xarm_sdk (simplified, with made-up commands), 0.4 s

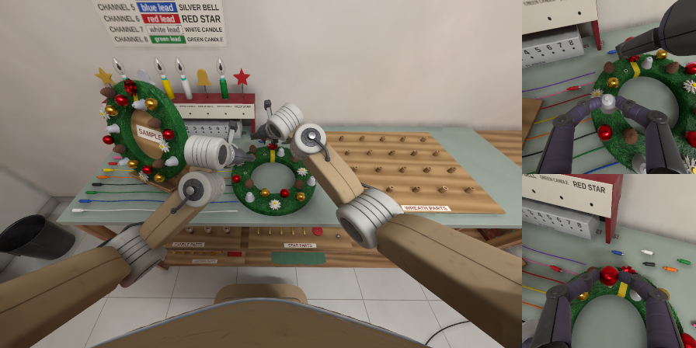R 620 -13 134, 68 19 -71, 27 -96 0, 24, tips 0 -21 146, 0 20 146. L 520 66 130, 68 -18 -71, -25 -97 0, 16, tips 0 15 145, 0 -17 146. Base. Head 0 50. Camera 101 0 541, 64 0 -77, 0 -100 0
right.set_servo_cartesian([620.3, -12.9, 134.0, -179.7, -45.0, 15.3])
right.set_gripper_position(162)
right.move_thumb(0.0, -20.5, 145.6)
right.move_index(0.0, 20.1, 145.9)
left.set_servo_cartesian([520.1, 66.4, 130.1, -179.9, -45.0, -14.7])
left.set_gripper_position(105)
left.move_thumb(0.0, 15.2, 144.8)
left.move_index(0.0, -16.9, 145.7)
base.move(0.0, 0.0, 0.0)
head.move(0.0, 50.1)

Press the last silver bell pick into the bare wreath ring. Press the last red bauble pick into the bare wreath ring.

right.set_servo_cartesian([622.9, -17.4, 96.2, -179.8, -45.0, 14.8])
right.set_gripper_position(60)
right.move_thumb(0.0, -5.5, 139.6)
right.move_index(0.0, -1.8, 137.0)
left.set_servo_cartesian([524.2, 60.8, 93.5, -180.0, -44.9, -15.1])
left.set_gripper_position(6)
left.move_thumb(0.0, -15.3, 127.3)
left.move_index(0.0, 28.3, 114.4)
base.move(-0.1, 0.2, 0.0)
